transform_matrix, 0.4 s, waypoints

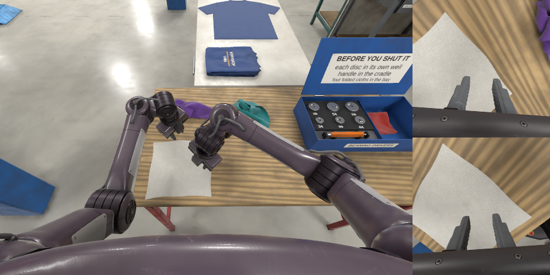R 443 17 111, 16 13 -98, -70 -68 -20, 34. L 573 119 109, 16 -5 -99, 74 -66 15, 34. Base. Head 0 56. Camera 128 0 749, 55 0 -83, 0 -100 0
right matrix: 0.696 -0.701 0.156 0.443 -0.718 -0.684 0.131 0.017 0.015 -0.203 -0.979 0.111; gripper: 0.034
left matrix: 0.655 0.738 0.159 0.573 0.752 -0.657 -0.052 0.119 0.066 0.154 -0.986 0.109; gripper: 0.034
base: 0.000 0.000 0.000
head: -0.001 0.979

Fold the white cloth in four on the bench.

right matrix: 0.934 -0.350 0.068 0.402 -0.354 -0.933 0.063 0.070 0.041 -0.083 -0.996 0.077
left matrix: 0.922 0.380 0.074 0.585 0.382 -0.924 -0.011 0.119 0.064 0.038 -0.997 0.076
